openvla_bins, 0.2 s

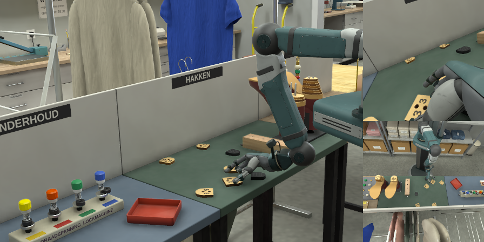R 163 173 1595, -83 56 -2, -20 -27 94, 51, tips 15 2 124, 15 91 126, 6 44 74. Base. Camera 1440, -4 -96 -28

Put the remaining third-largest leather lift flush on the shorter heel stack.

129 135 129 128 128 128 118 128 132 128 128 125 128 128 128 128 128 128 128
